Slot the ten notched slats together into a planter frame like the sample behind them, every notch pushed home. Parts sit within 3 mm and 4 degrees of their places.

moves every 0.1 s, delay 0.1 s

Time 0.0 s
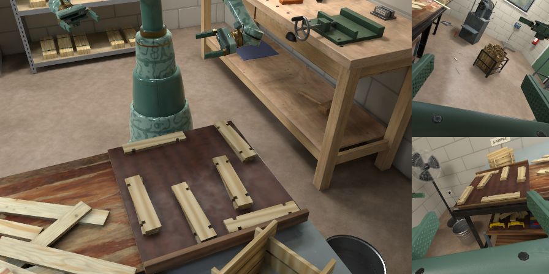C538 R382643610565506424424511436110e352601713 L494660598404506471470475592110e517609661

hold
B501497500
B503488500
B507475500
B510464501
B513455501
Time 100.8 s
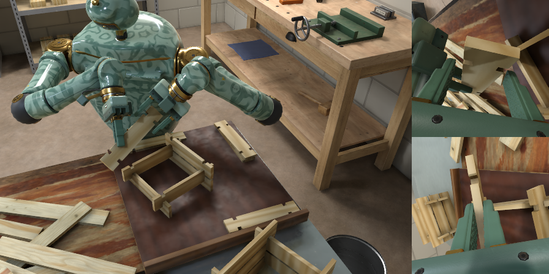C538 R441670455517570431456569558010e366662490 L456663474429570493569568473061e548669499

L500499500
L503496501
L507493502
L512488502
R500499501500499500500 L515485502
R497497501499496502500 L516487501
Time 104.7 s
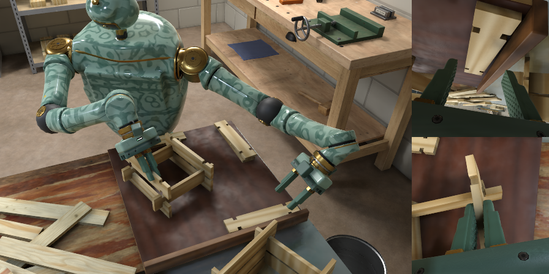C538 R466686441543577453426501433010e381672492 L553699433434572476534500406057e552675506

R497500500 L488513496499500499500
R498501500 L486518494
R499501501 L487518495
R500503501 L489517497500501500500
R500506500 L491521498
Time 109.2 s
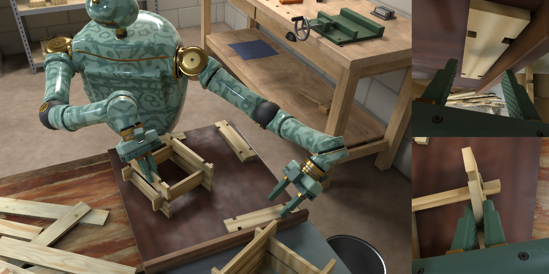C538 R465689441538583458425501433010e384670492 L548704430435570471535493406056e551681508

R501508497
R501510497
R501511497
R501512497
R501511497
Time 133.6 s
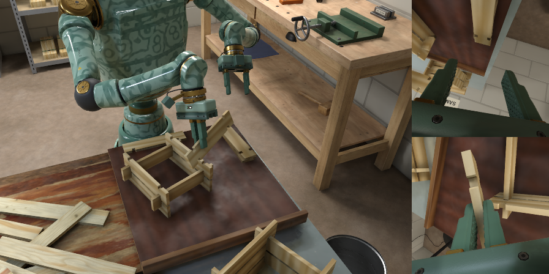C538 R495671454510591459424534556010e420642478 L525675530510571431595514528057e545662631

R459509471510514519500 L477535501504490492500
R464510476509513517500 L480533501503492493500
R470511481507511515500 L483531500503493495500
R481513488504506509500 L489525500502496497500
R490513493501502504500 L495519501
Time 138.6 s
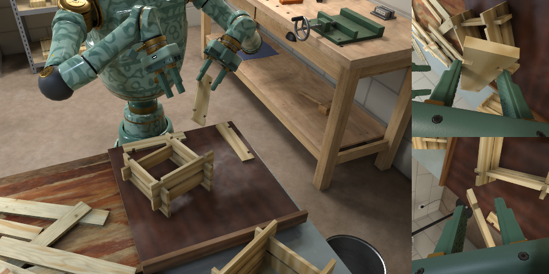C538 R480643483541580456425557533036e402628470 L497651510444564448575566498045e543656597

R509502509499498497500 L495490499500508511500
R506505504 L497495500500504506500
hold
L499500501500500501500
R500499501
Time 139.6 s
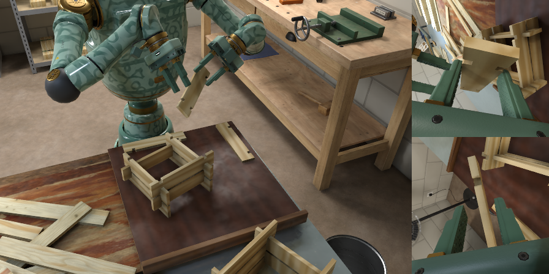C538 R484644487547577457427562529036e406633472 L495645509427552456562578490045e542655595

R510514498500500501495 L500499500
R507510499
R504505500500500500472
hold
hold
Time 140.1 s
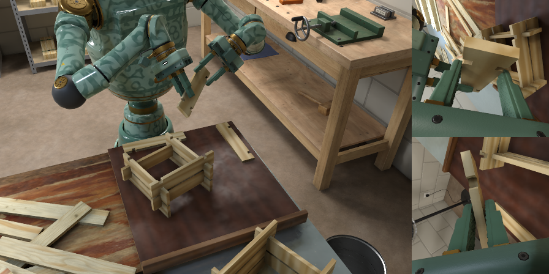C538 R488649486547577457426561528009e408637473 L495645509427552456562578490045e542655595

hold
L499500500500501500516
hold
hold
hold
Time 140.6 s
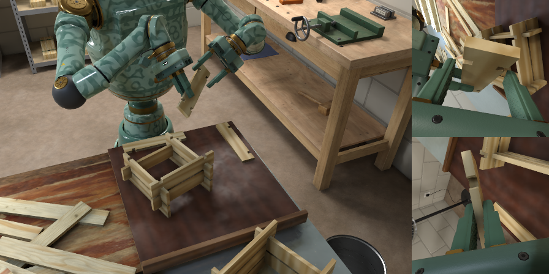C538 R488650486547577457426561528010e408637473 L495645509427552456562578490061e542655594

L500499501
L503497503
L507494505
L512491508
L515488510
R496499500501502502500 L517488512
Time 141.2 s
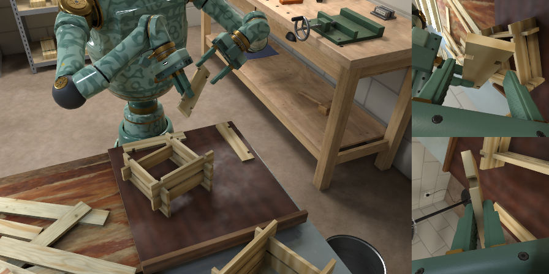C538 R488649486547577457426561528010e408637473 L498643511427552456562578490061e544654596

R492500499502504505500 L515492512499501499500
R485504496504508510500 L506502512496505496500e501503507
R479508493506511513500 L497512510492511493500
R475511491506512513500 L488522508488515490500
R473514489506511513500 L483528506486518488496
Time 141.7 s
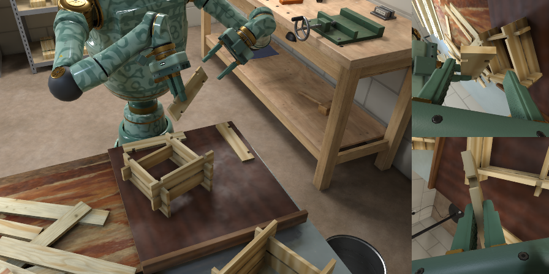C538 R480653483526586457422545543010e407627470 L501645517426554460566570473061e545655600

R471516488506510512500 L478533505485519487500
R470518487505510511500e484496498 L475538504485519487500e477523497
R469520487505510512500 L472543504485519486500e473526497
R469521487505509512500 L471544503485519486500e471525498
R470521487505509511500 L471545502485519487500e470524499
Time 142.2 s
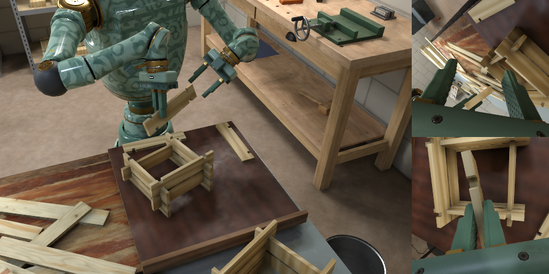C538 R466662477502593463423525559010e400624469 L490663519427561468564544438057e536664600

R471521487505510511500 L472545501486519487500e468522500
R474520489505510511500 L474544501485519487500
R478519491505509511500 L477541500485519487500
R482520493504507510500e498496499 L480539500487517488500
R485520493503506507500 L484536500489514490500
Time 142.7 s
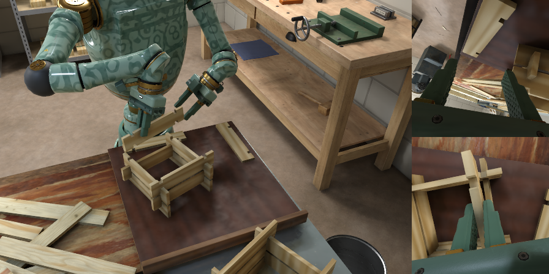C538 R452674471475593474432503574010e394624469 L475688519433570475542507409057e517677600

R490519495501504504500 L489530500494508494500e480510505
R495516498 L494522500497503497500e485507504
R498510500 L498512501e492504503
L500504501500500500500
hold
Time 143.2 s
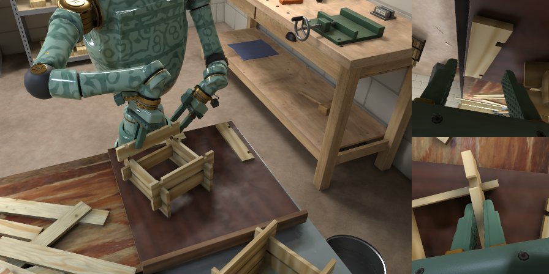C538 R449681469471593476435499576010e393627470 L472698519435572476535500406057e511680602

hold
R502500501 L496506498
R504501501501499500500 L491513496500499500500
R504501501 L488518495
R501501501 L489518496
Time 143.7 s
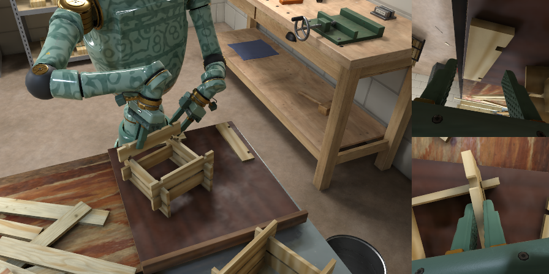C538 R450681469471593477434499575010e394627470 L469703517435572475536500407057e507681601

R500503501 L491515497
R500506500 L494512499
R500507500 L497509500
R500508501 L499505500
R500508501499499500500
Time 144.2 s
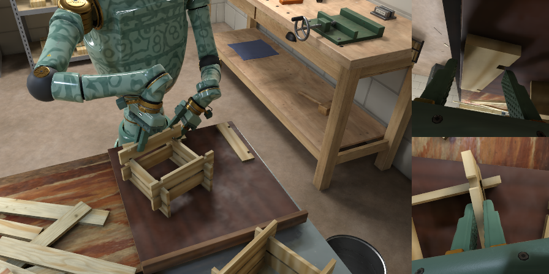C538 R450684469471593476434499575010e394630470 L466709516435572475536500407057e504682601

R500508501 L500500500
R500506500500499500500
R500504500
hold
hold
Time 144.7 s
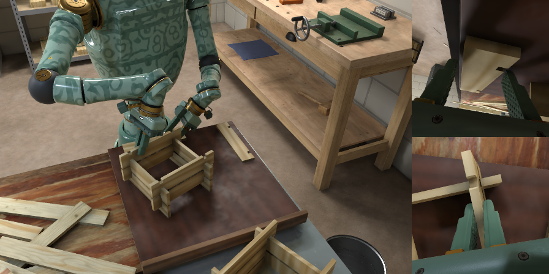C538 R450687469472593475433499575010e394631471 L466709516436572475536500407057e504682601

hold
R499501500500500500526 L500499500500500500460
L500499500500500500460
L500500500500500500460
L500500501500500500490
R500494501 L500494500500500500490
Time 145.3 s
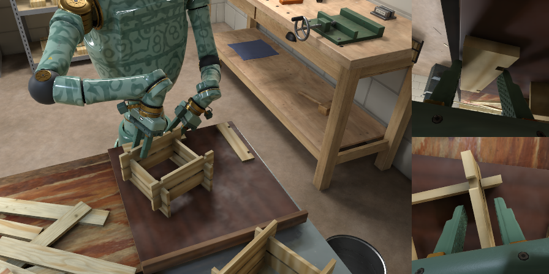C538 R450688469472593475433499575036e394632471 L466709516435572475536500407045e504682601

R501484502 L501483500500500500490e502498497
R504475503499499498500 L504471498503497502500
R507469505496497495500 L507461496508492505500
R510467506493496492500 L511458495514488507500
R512469507492495491500 L513458494517486509500
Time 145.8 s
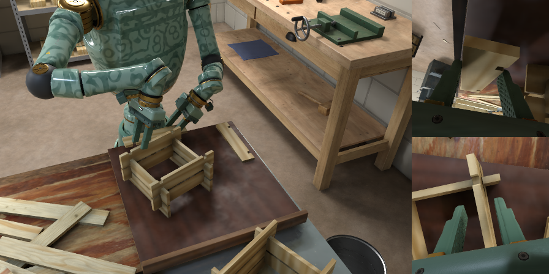C538 R452677471477593471431506572036e394624469 L469696515434571476543509410045e510678596

R512472508492495491500 L515459493518484511500
R513473509492495491500 L516459492518483511500e523480484
R515473509492494491500 L518459491518483511500e523478484
R516474509492494491500 L519459490518483511500e525476485
R515478509492495491500 L520462490518484511500e524475487
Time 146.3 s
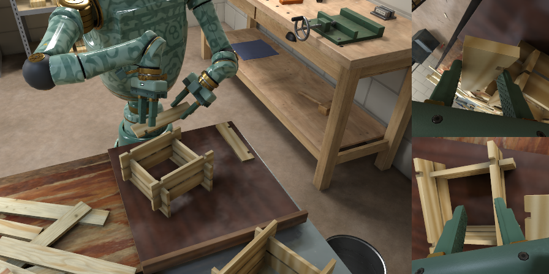C538 R458663474494590457428526564036e395618468 L476677512429567479559542431045e521669589

R515481509492495491500 L520465490518484510500e521476489
R514484507492495491500e507503500 L518470491518484510500
R514489506493495491500e506507501 L515474492519483511500
R513494504494496493500e506507501 L512480493518484510500
R510499503496497496500 L509486495515486509500
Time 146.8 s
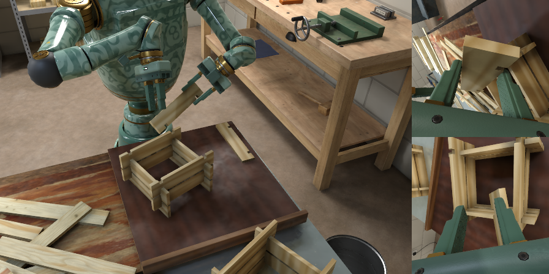C538 R466654478513583445428546552036e399618468 L486660507423560479563571470045e532657584

R508503502498498498500 L506491497512489507500
R508506502 L503494498509492505500
R506506501 L501497499505495503500
hold
L500499501
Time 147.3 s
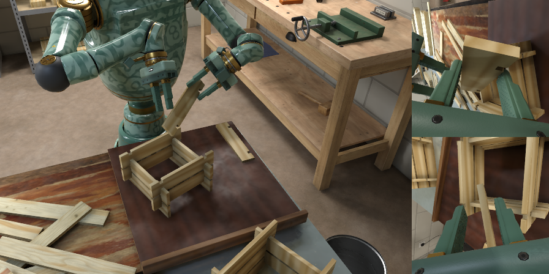C538 R471656479518580443429551548036e402621469 L489655505420556477558582497045e535654584

hold
hold
R504507500
R508514501500500500497
R510516501
R509514500500500500496
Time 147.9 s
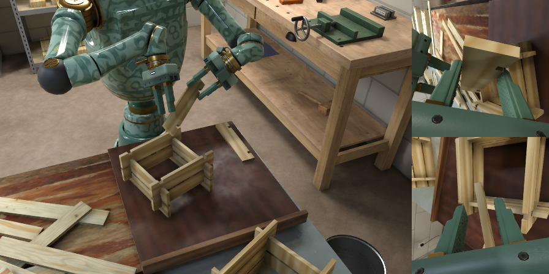C538 R473659479518580443429551548033e404624469 L489655505420556476558582497045e535654584

R506510500
R503505501500500500471
R501501501
hold
hold
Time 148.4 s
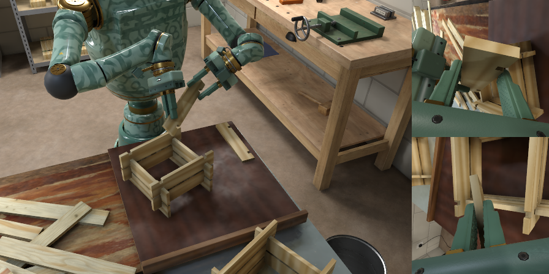C538 R476663479518580443429551549009e406627470 L489655505420556476558582497045e535654584

R500500500 L499500500500500500516
hold
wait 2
L501499501
L504496502
L508493503
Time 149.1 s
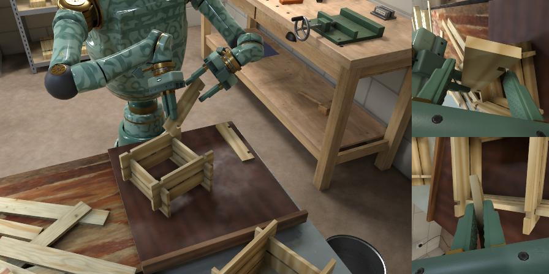C538 R476663479518580443429551549009e406628470 L489655505420556476558582497061e535654584

L512490504
L516488506
R500499500499498501500 L519489507
R500498500498494502500 L519492508
R502498498496488505500 L517500510499497496500
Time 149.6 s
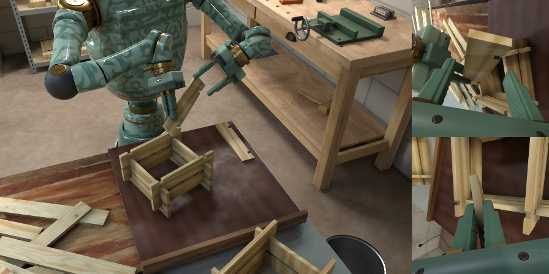C538 R476663479519580443427550546009e406628470 L497650508420556476558582497061e541649587

R504498496495483508500e496511502 L514508512497494491500
R507498493494480510500e496514503 L514516514496491485500e506513523
R510498491493478510500 L514523514495489481496
R513499489492477510500 L514529516495487479500
R515500487492476511500 L513533518495487478500
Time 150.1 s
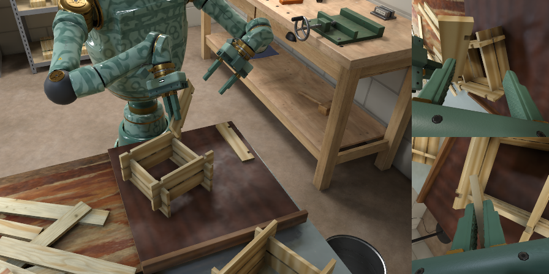C538 R480663476526577442410541514009e404634472 L505658514440570461575566502057e544656600

R517500486493476511500 L513536519494487478500e494524534
R518501485493476510500 L512538520494486478500e488527535
R518503485493476510500 L512538520494486478500e483527535
R518503485493476511500 L511537519494486477500
R517504486492476511500 L510536517494486477500
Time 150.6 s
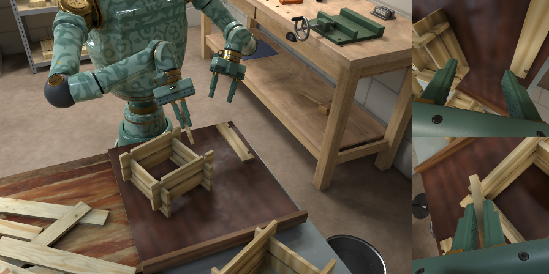C538 R488664469534576445406523474009e403635472 L511675523478580444592537517057e540666615

R515506488493477510500 L509533515494487478500
R512509490494479509500 L509531513495488480500
R510511492495482508500 L507529512496490482500
R507515495496489505500 L504524508497494489500
R504516497498495502500 L502520505499497495500
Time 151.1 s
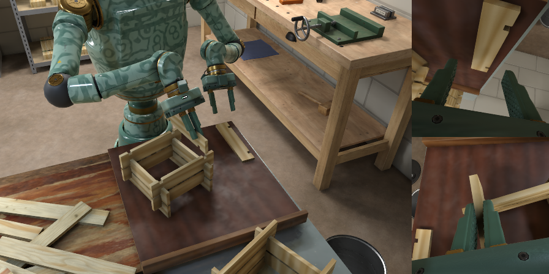C538 R496669462541577451423501436009e403636472 L516694531523574436593503537057e527677631

R501510499 L501512502
R500503500
hold
hold
R503500502 L502507495
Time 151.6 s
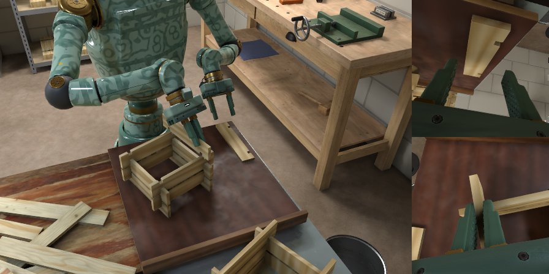C538 R497672461542577451424500435009e403637473 L516698532525573436592501538057e526678632

R505501502500499500500 L504515490
R504502502 L505520487
R501502501 L505520488
R499503501 L503516491
R499505500 L502512495
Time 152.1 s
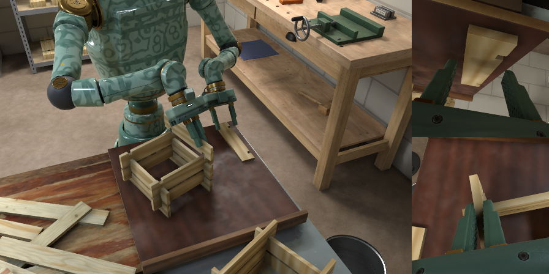C538 R498674462542577452425500434009e404638473 L518707526526573436592501538057e526678629

R500507500 L500508498
R500508501 L500505500
R500508501
R499508501
R499506500
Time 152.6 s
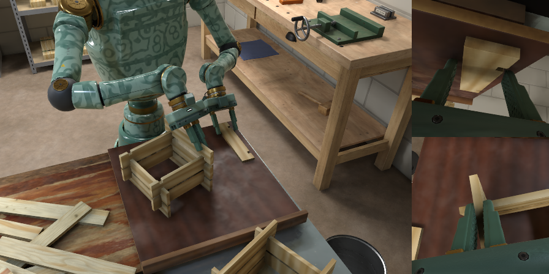C538 R498678462542577452425500434009e404640474 L519710525525573436592501538057e526678629

R500504500
hold
hold
hold
R500502500501500500527 L500500500500500500460
L500500500500500500460
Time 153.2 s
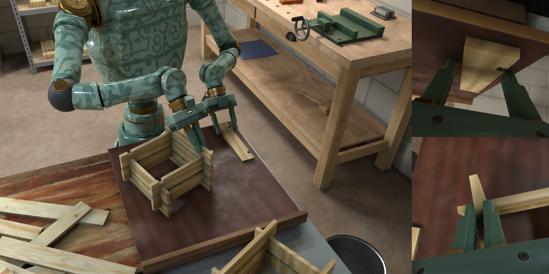C538 R498679462542577452425500434014e404640474 L519710525525573436592501538057e526678629

R499500500 L500499500500500500460
L500499500500500500490
R499493501 L499493499500500500490
R500483501 L498483498500500500490e504498495
R500472500502501497500 L494471494498499503500
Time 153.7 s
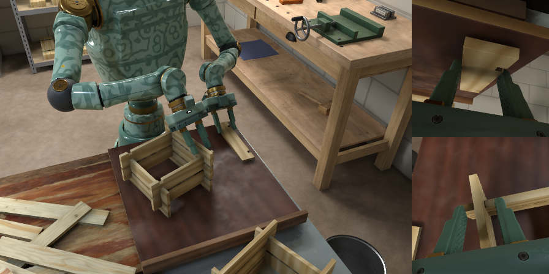C538 R498676462542577452425501434036e404639473 L518707525525573436592501538045e526678628

R498465500506503492500 L488461487496498508500
R497464500511505488500 L480456478494497514500
R497467501514505484500 L473454471492497519500e488503466
R498472501515506483500 L469454468491496521500e486502462
R499476501515506483500 L467454467491496522500
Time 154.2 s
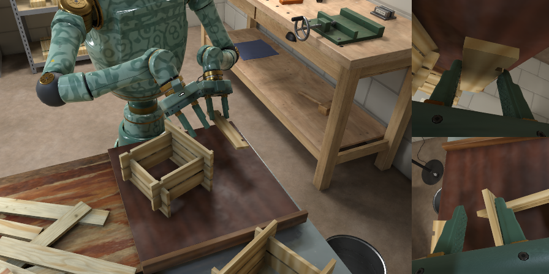C538 R497661462554575462423526442036e398634471 L509687515512571430588526541045e523679618

R500481502515506483500 L467455467490496522500
R501486503515506482500 L467455467490495522500
R503492504513506484500 L470460471490495522500
R504498505509504489500 L477470479491496521500
R506503505505502494500 L486481487492497517500
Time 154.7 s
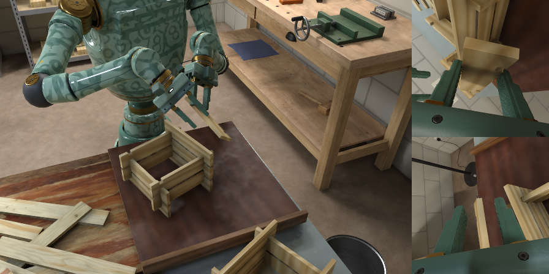C538 R498653463571565473430560461036e389635472 L493665498491559420566564540045e511678598

R507507505502501497500 L492488493494498512500
R505506504 L496494497496498507500
R502503502 L498498499498499503500
L499499500499500501500
R500500501
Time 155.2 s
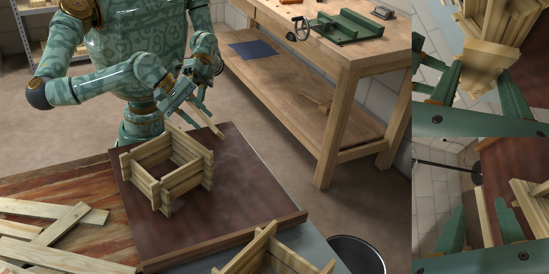C538 R500656465573563474432564464036e390638473 L490660495485551415553576537045e507679596

hold
hold
R504505504
R508511508501500501496
R510514509
R509513508500500500494
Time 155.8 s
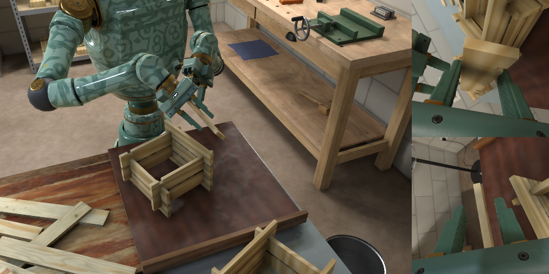C538 R502658467573563474432564465034e392640474 L490660495485551415553577537045e507679596

R506509506
R503505503500500500472
hold
hold
R500500501
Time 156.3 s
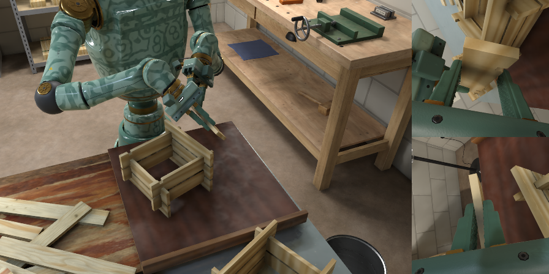C538 R505662469573563475432564465009e394642475 L490660495485551415553577537045e507679596

L500499501500500500516
hold
hold
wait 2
L500498504
L501495509
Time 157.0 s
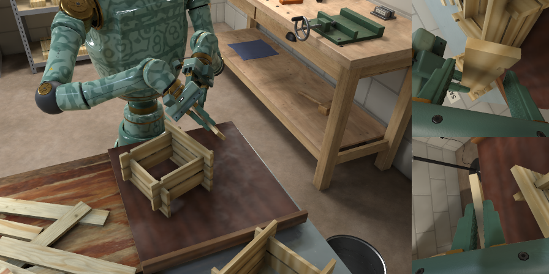C538 R505662469573564474432564465009e394642475 L490660496485551415553577537061e507679596

L502491515
R498498499 L503489518
R493493495498499502500 L503488518
R485487489495498505500 L503489517
R475488481491496510500 L503491515
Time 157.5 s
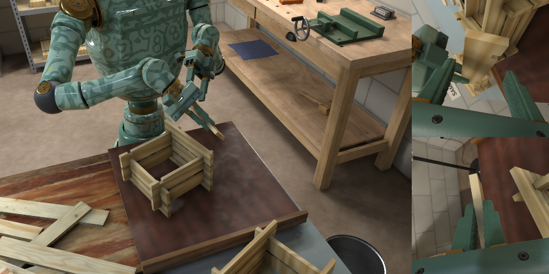C538 R503661468572564474431562463009e392640474 L491655504485551415553577537061e508680599

R467492473487495515500 L503493512500500500496
R460499466486495517500 L502496507
R455504461485495517500 L502498502
R453511458485494517500 L501501498
R455515459486494517500 L501503496
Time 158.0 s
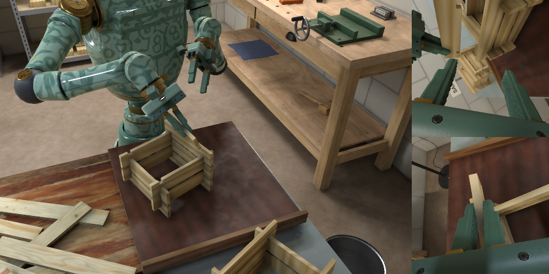C538 R486659453558573464423534446009e382631472 L493653508485551415553577537057e510680600

R461518465486495516500 L501504496
R468520472487496514500 L501504496
R480521483492497509500 L500503498
R490519492497499504500 L500502499
R496511498
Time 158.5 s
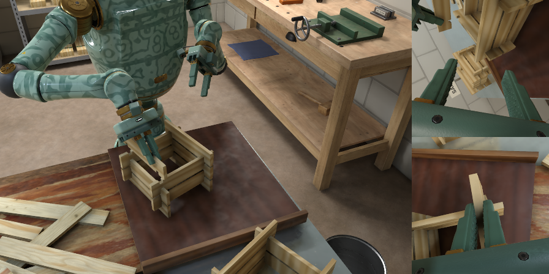C538 R468669436543576452424502435009e373629474 L493655506485551415553577537057e510680600

R499503500
hold
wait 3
R501499501
hold
hold
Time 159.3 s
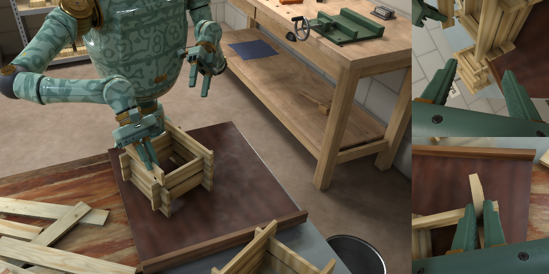C538 R467672436542577452424501435009e372630475 L493655506485551415553577537057e509680601

hold
R503500502500499500500
R506501504500498501500
hold
hold
hold
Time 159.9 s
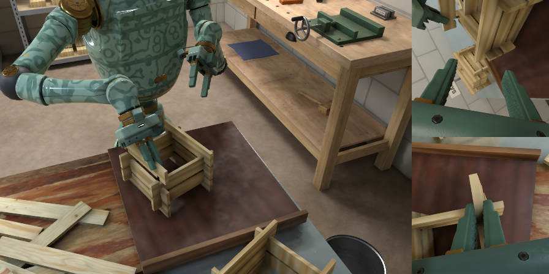C538 R469672437542577452425500434009e374631474 L493655506485551415553577537057e510680601

hold
R500500500
hold
R500501501500501500500
R500502501
R500502501
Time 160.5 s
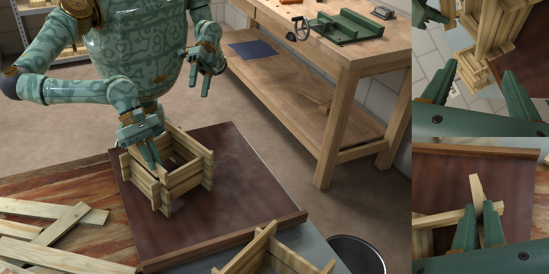C538 R469673437542577452425500434009e374631474 L493655506485551415553577537057e510680601

R500503500
R500504500
R500506500
R500508501
R499509501
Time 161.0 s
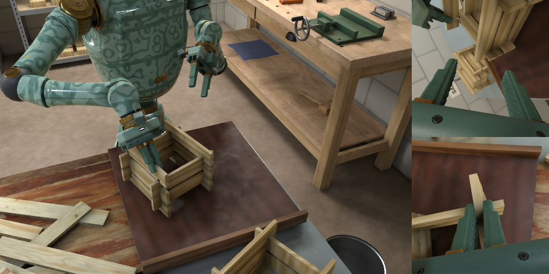C538 R469676437542577452425500434009e374632474 L493655506485551415553577537057e510680601

R499508500
R500506500
R500505501
hold
R500502501
